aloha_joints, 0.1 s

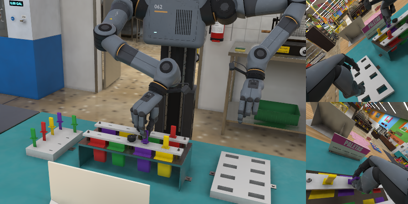R joints 66 17 -82 75 32 -87 112, 635 24 163, 4 -1 -100, 83 -55 4, 0, tips 17 37 123, 24 55 125, 6 45 63, -14 43 56. L joints 25 105 -66 131 20 -29 81, 463 337 197, 1 0 -100, -100 8 -1, 26, tips 17 -17 123, 26 -76 125, 6 -43 74, -13 -40 67. Torso joints 841. Base. Camera 1538 260 622, -91 -22 -35, -25 97 4
[0.431, 1.835, -1.151, 2.292, 0.357, -0.498, 1.409, 0.28, 0.017, -0.017, 0.123, 0.026, -0.076, 0.125, 0.006, -0.043, 0.074, -0.013, -0.040, 0.067, 1.145, 0.300, -1.424, 1.302, 0.554, -1.519, 1.954, 0.00, 0.017, 0.037, 0.123, 0.024, 0.055, 0.125, 0.006, 0.045, 0.063, -0.014, 0.043, 0.056, 0.841, 0.000, 0.000, 0.000]

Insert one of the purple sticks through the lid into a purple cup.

[0.432, 1.837, -1.150, 2.294, 0.358, -0.497, 1.408, 0.28, 0.017, -0.017, 0.123, 0.026, -0.076, 0.125, 0.006, -0.044, 0.074, -0.013, -0.040, 0.067, 1.138, 0.301, -1.431, 1.298, 0.548, -1.499, 1.958, 0.00, 0.020, 0.046, 0.120, 0.023, 0.045, 0.121, 0.006, 0.045, 0.063, -0.013, 0.043, 0.056, 0.840, 0.000, 0.000, 0.000]
